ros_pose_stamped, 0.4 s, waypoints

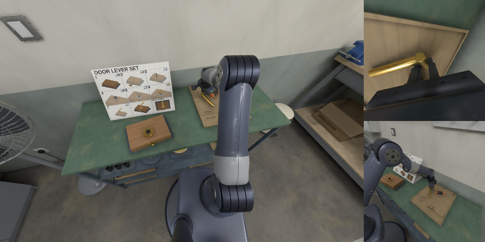R 685 35 841, 37 -6 -93, 71 66 24, 20. Camera 14 158 1442, 57 3 -82, 6 -100 0
pose: {position: {x: 0.6846, y: 0.0346, z: 0.8407}, orientation: {x: 0.408, y: 0.893, z: 0.052, w: 0.183}}
gripper: {position: 0.0205}

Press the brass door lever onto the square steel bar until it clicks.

pose: {position: {x: 0.6794, y: 0.0383, z: 0.8561}, orientation: {x: 0.372, y: 0.908, z: 0.189, w: 0.037}}
gripper: {position: 0.0004}
